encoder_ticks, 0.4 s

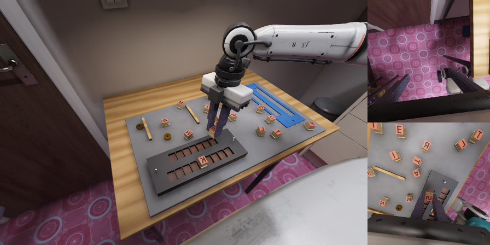R joints 109 63 -105 117 -75 85 128, 381 -255 92, -7 10 -99, -97 -24 5, 23. L joints 66 71 -45 123 96 -113 51, 350 330 140, 0 0 -100, 0 -100 0, 128. Torso joints 289. Base. Head -25 47. Camera 142 -34 458, 62 -29 -73, -42 -91 0
3284,2760,850,3376,1194,3020,3509,23,2803,2860,1532,3451,3143,768,2624,128,289,0,0,2048,1762,2583

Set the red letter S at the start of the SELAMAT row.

3290,2775,839,3391,1199,3015,3673,0,2804,2860,1532,3451,3143,767,2624,128,289,0,0,2048,1764,2583
